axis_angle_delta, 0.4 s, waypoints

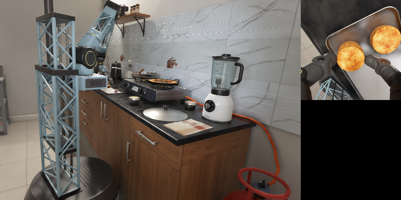R 451 472 870, 1 -1 -100, 77 -64 1, 49, tips 0 -37 176, 30 115 165, 0 35 178, -30 114 165. Base. Camera -464 -1168 1157, 68 69 -23, 72 -69 7

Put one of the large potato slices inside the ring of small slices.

position: 1.1 -2.0 9.4; rotation: 0.02 -0.07 1.00 1.7; gripper: 3.4; thumb: 0.0 0.4 -0.1; index: 0.0 -0.9 0.6; middle: 0.0 -0.6 -0.1; ring: 0.0 -0.8 0.5
